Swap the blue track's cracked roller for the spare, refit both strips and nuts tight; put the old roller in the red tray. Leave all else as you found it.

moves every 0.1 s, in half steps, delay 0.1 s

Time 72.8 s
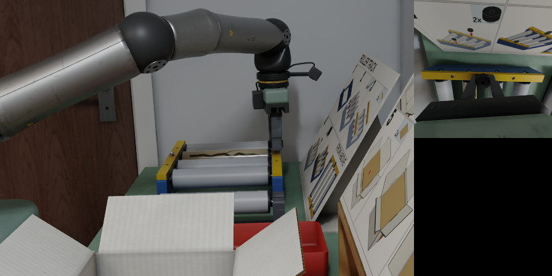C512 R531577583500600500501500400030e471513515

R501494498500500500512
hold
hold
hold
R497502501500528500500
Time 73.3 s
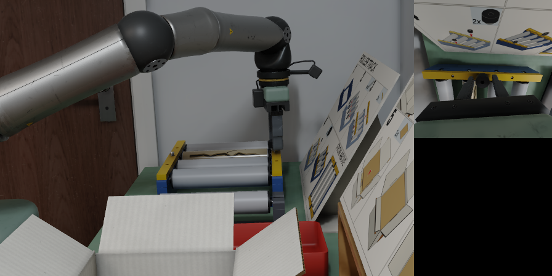C512 R531576582500600500501500400042e471513515

R499502502500574500500
R500502500500604500500e495488509
R500500500500614500500
R500500500500616500500
R500500500500616500500e493486510
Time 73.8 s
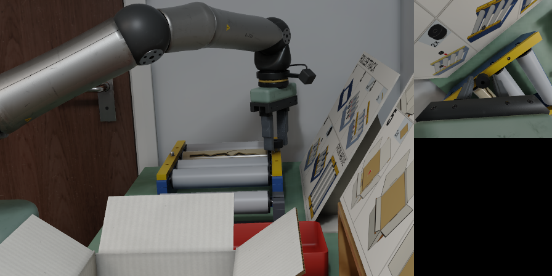C512 R531577583500600500428500431042e470510517

R500500500500616500500
R500500500500616500500
R498500499500616500500
R500500500500616500500e492488512
R500500500499616502500
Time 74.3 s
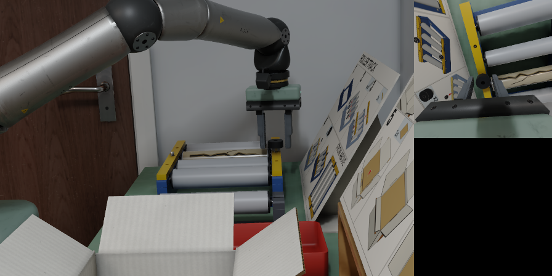C512 R531577582500600500406500535042e467505520

R500502500499616502500
R500500500500616500500
R500498500501616498500
R500500500500616500500e492488512
R500500500500614500500
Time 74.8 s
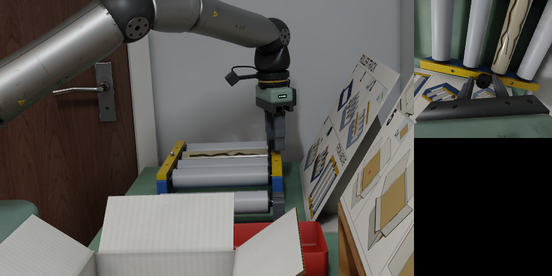C512 R531577583500600500502500600042e463500525

R501502498500614500500
R499500502500616500500
R500500500500616500500
R500500500500616500500e489492513
R500500500500616500500
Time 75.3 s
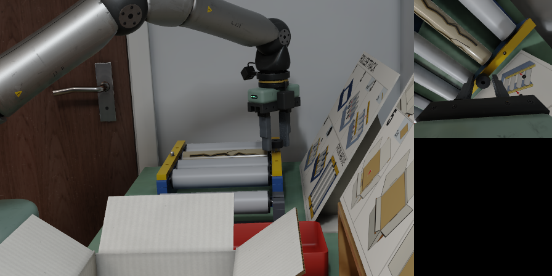C512 R531577583500600500585500553042e460498530

R501502498500616500500
R499500502501614498500
R500500500501614498500
R500500500500590500460
R500500500500542500460
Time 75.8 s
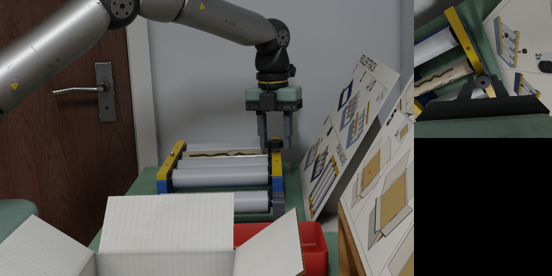C512 R531577583500600500586500449039e457495535

R500500500500510500470
hold
R500500500500472500500e507504490
R500500500500424500500
R500498500500394500500
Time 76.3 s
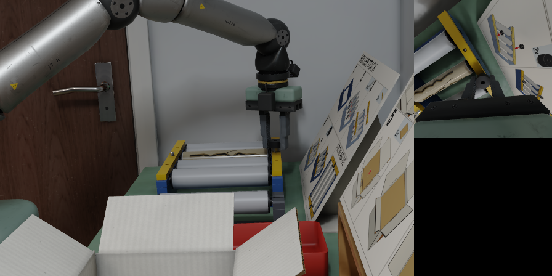C512 R531577583500600500589500455030e457495535

R500498500500386500500
R500498500500386500500
R500498500500386500500e514512477
R500498500500384500500
R500498500500384500500
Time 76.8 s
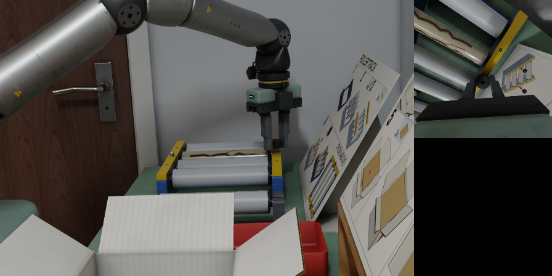C512 R531577583500600500581500558030e460498530

R498498499500384500500
R498496499500384500500e513510479
R498496499500384500500
R498496499500384500500
R498496499500386500500
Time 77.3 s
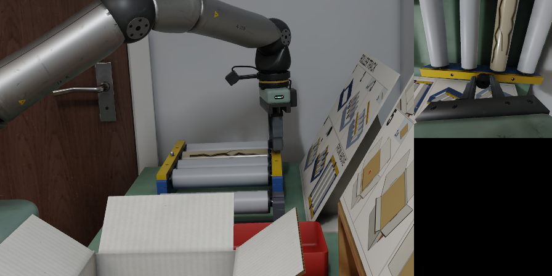C512 R531577583500600500483500599030e464501525

R498496499500386500500e512516481
R498496499500384500500
R499496497500384500500
R499494497500384500500
R499494497500384500500
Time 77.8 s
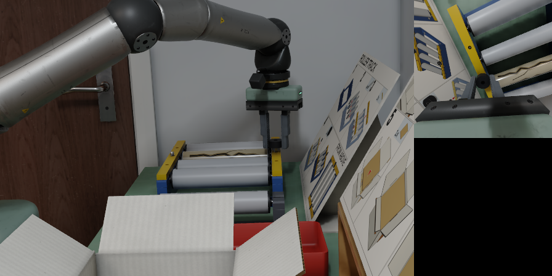C512 R531577583500600500404500529030e467505521

R499494497500384500500e512518483
R501494498500386500500
R501494498500412500500
R500496500500458500500
hold
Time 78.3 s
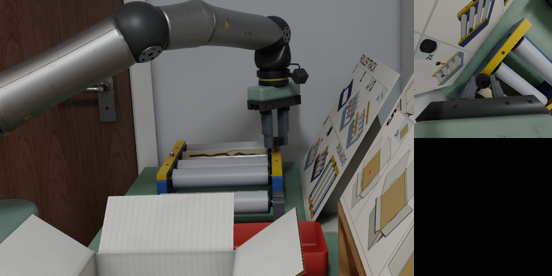C512 R531576582500600500421500439030e469509517

R500498500
hold
hold
R495474490500502500500
R488450471500506500500
R476456436500514500500
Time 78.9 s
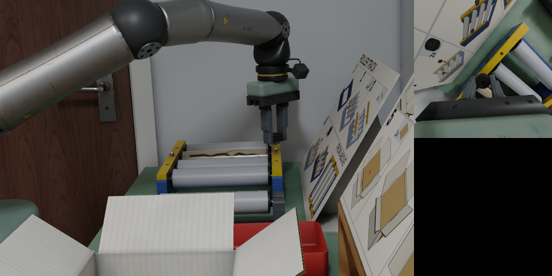C512 R530572581500600500421500439030e468507516

R465480405500522500500e469444406
R458492388500526500500e460446395
R455498385499528502500
R455504385501528503500
R456510387501526503500
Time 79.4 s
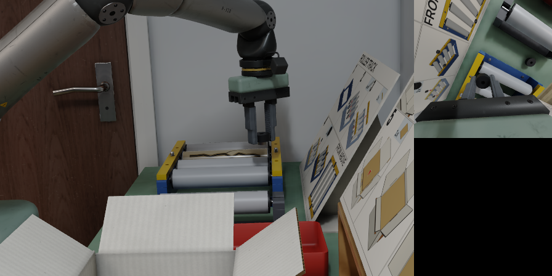C512 R520567553501600500409501458030e458492493

R463530404499522502500
R474554431499516502500e479496453
R486576464500508500500e505518472
R495588488e524530491
R500584500e529534501
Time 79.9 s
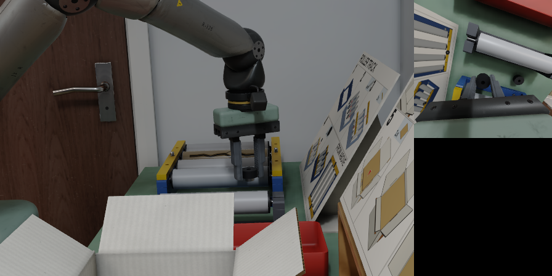C512 R513581534500600500404500472030e450487478

R500572500e527530502
R498552499500500500500
R500530500
R500512500
hold
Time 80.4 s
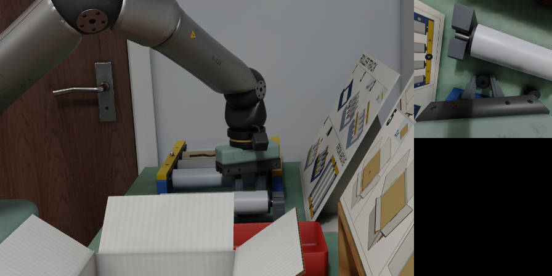C512 R513596534500600500404500472030e456494478

hold
R500504500500500500516
hold
hold
R500498500
R500482500
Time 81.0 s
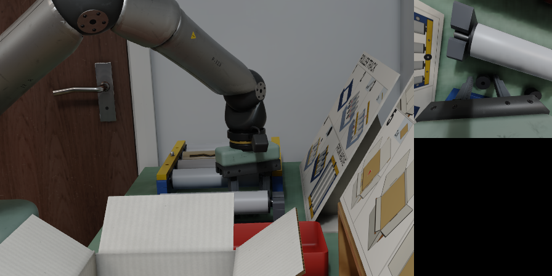C512 R513597534500600500404500472046e456495478

R500454500
R500428500
R500414500
R504412508500502500500e476472503
R508416521499506502500
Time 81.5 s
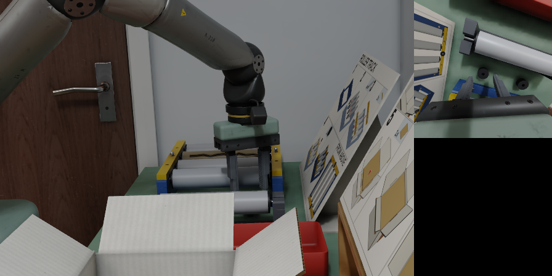C512 R513582534500600500404500472046e451488478

R520436548499512502483
R532470586500518500500
R541498609500524500500
R543510614500526500500e556544589
R543512614500526500500e552552594
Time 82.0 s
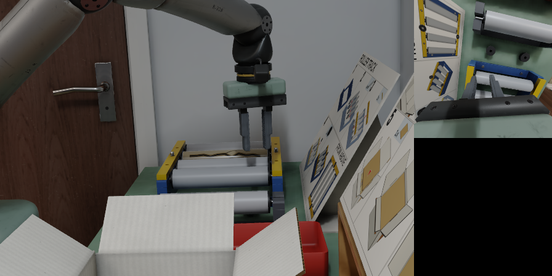C512 R519569552500600500401500486029e455488492

R544512613500528500500e543556602
R539510603501524498500
R530510579501518498500
R520506548501512498500
R509502519
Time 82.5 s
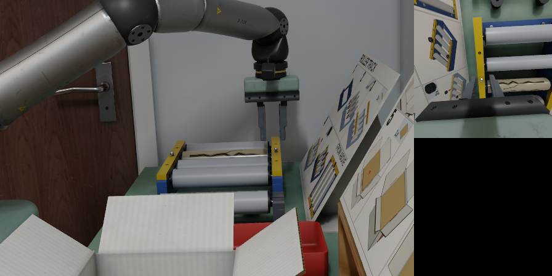C512 R530572580499600500400499509029e466502517

R501500503
hold
hold
R500518500
R502536501
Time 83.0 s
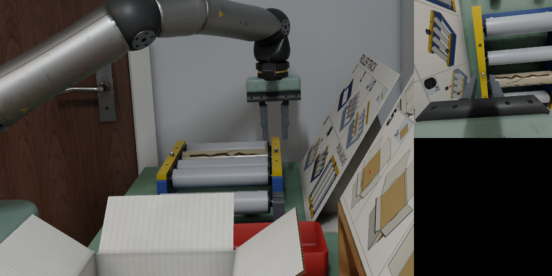C512 R531572583500600500401500511029e466504520

R502540501
R499530502
R498522499
R500514500
R500506500
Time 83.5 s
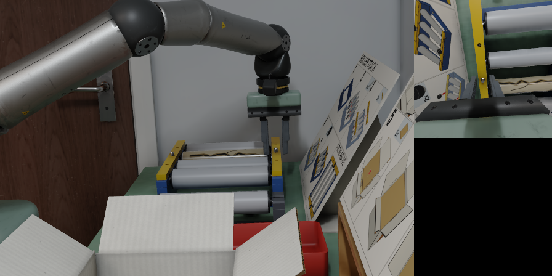C512 R531581583500600500401500511029e468507520

R500502500
hold
R500500500500500500471
R500500500
hold
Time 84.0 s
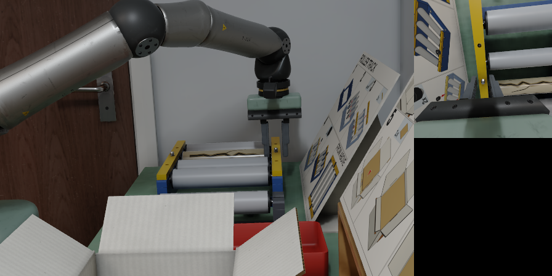C512 R531582583500600500401500511018e468507520

hold
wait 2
R500474500
R496448501
R476434503e483466493
R452438506e476454482
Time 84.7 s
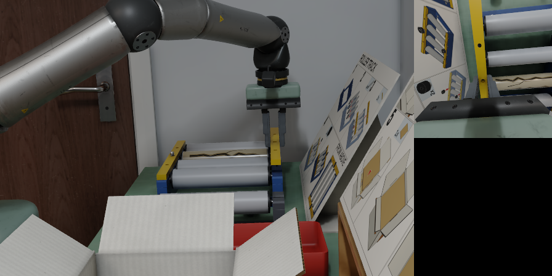C512 R530574583500600500401500511018e467505520

R422458509e467440473
R396482511e459434470
R385496512e456438473
R381500512e456442480
R381500512e454446485
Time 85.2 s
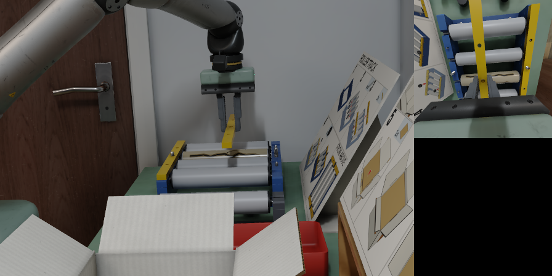C512 R504567586501600500401501511018e457488513

R381500512
R381502512
R383502513
R384506514e456464505
R391514512e464474507
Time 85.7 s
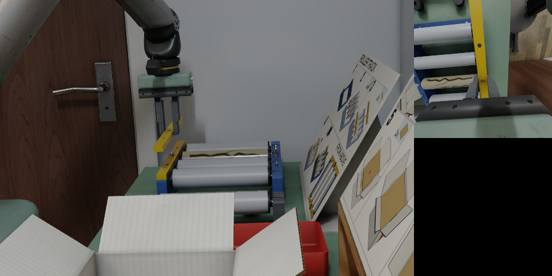C512 R471567589501600500401501511018e442474511

R417538509
R446564506
R476580503
R493584502
R500578500
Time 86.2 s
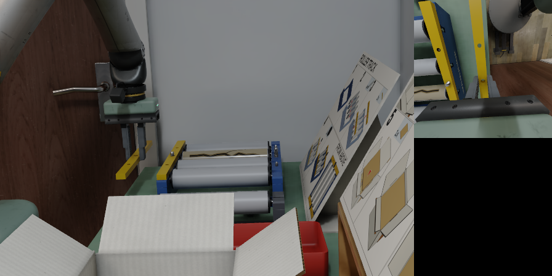C512 R455583591500600500401500511018e440473516

R500566500
R500546500
R500526500
R500510500
R500502500
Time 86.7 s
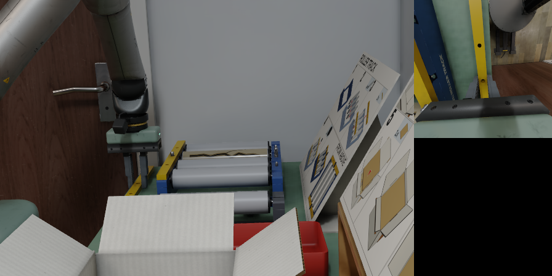C512 R455596591500600500401500511018e446479522

hold
hold
R500502500500500500511
hold
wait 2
R500484500e499498489
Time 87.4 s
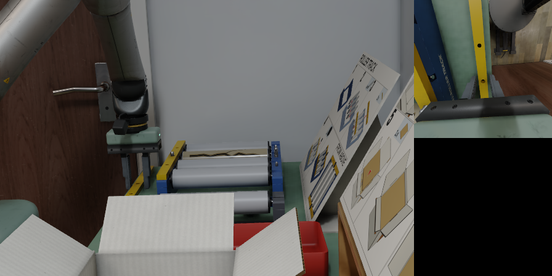C512 R455597591500600500401500511029e446479522

R500460500
R503438499
R500422500
R504418499
R513422498
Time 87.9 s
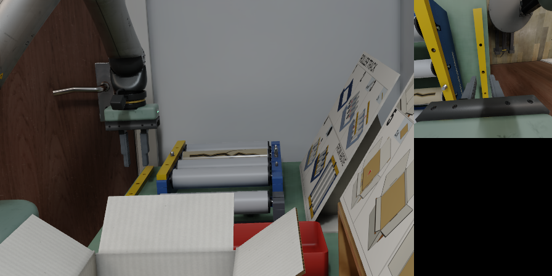C512 R455582590500600500401500511029e441474517

R541444496
R576474493e526518483
R587496490e542530488
R572504491
R544504495
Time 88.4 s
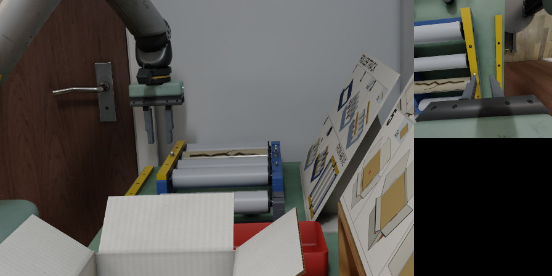C512 R473572589500600500401500511029e444475512

R518502497
hold
R500500500
hold
R499510502
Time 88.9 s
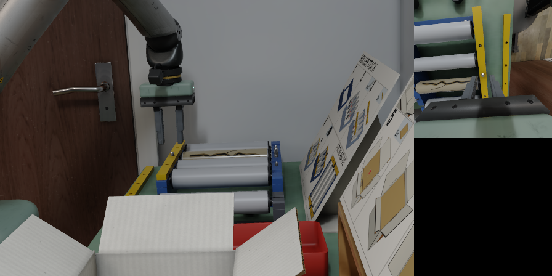C512 R475572588500600500401500511029e445476512

R499528502
R501538503
R502534501
R500526500
R500518500
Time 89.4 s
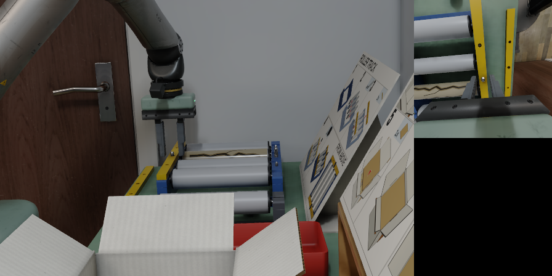C512 R475580589500600500401500511029e448479513

R500510500
hold
hold
R500500500500500500471
hold
hold
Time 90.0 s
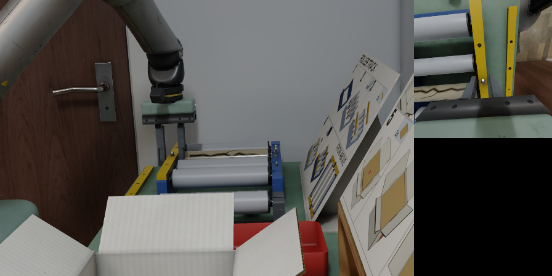C512 R475582589500600500401500511023e448480514

hold
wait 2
R500474500
R494450500
R470450501
R448470506e472476495
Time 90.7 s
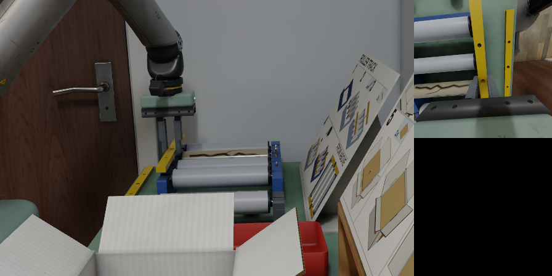C512 R475576589500600500401500511018e446477513

R450510505
R468552502
R484576503
R495578503
R500570500
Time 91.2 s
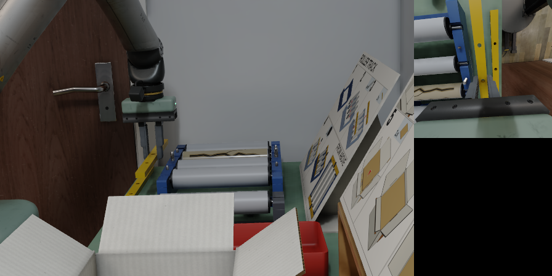C512 R465582590500600500401500511018e445476515

R500556500
R500538500
R500524500
hold
hold
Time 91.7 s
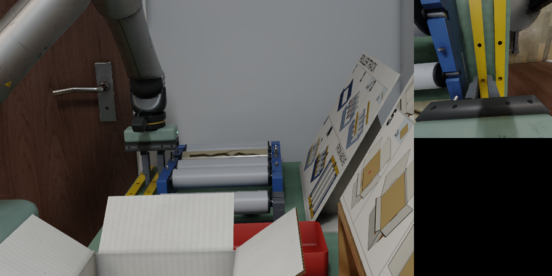C512 R465596590500600500401500511018e450482520

hold
R500502500500500500511
hold
hold
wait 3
R500484500
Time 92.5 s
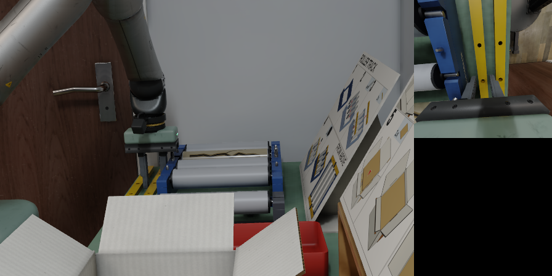C512 R465597590500600500401500511029e450482520

R500454500e487484481
R500428500
R500414500
R508412502500510500500
R522420503500526500500
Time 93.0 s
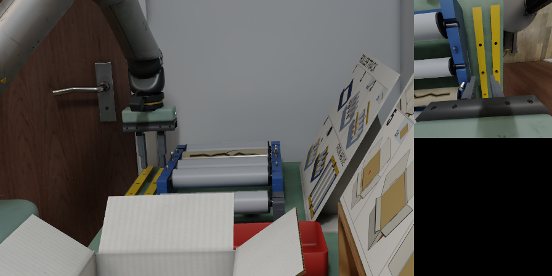C512 R465583590500600500401500511029e445476515

R546446506499550502531
R571480508499580502500e510510520
R589504511500600500500e524522531
R593512513500606500500e526528538
R591514512500606500500e525530539
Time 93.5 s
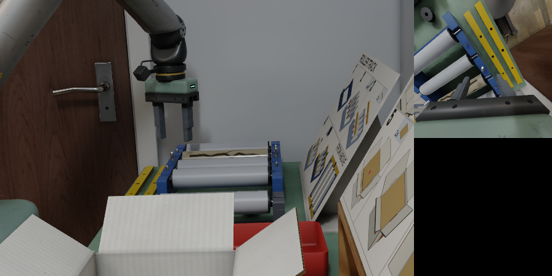C512 R480571592500600500424500565060e443475518

R591516512500604500500e527534540
R580512511501590498500e524532537
R561510507499570497500e518526529
R539506504501544498500
R516504503500518500500
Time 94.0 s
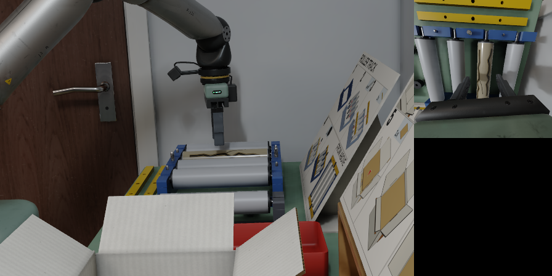C512 R502574595500600500503500600060e450484528

hold
hold
hold
R500522500
R502544501
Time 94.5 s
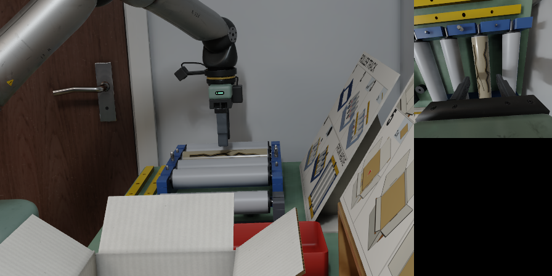C512 R504575595500600500511500599060e451485529

R502552501
R500544500
R498532499
R500518500
R500508500
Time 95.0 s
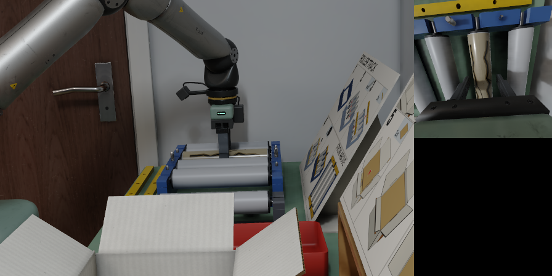C512 R504587595499600500510500599060e454489531

R500502500
hold
R500500500500500500460
R500500500500500500460
R500500500500500500460
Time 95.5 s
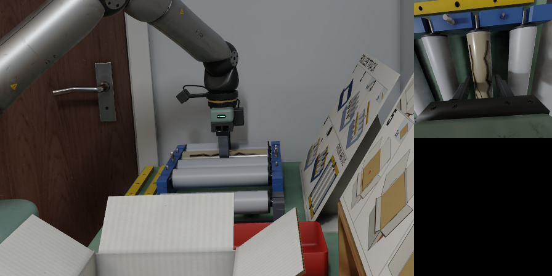C512 R504587595500600500510500599039e454490531

hold
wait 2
R500482500
R501462498
R501438490
R500426475
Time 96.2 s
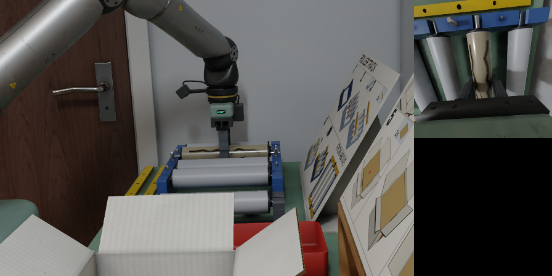C512 R504584595500600500510500599039e453488530

R497442438
R493468403e469456431
R493488384e469458425
R492496380500498500500e465462430
R493498378
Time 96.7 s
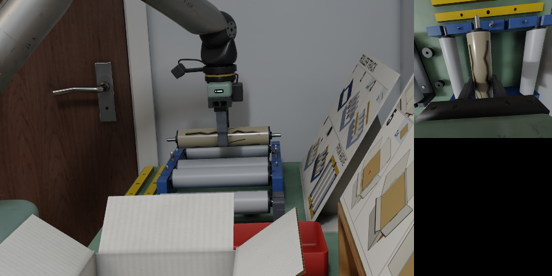C512 R503572575500600500510500599039e445476516

R493498378
R493498378
R493500378
R493500378
R494500379e470486450
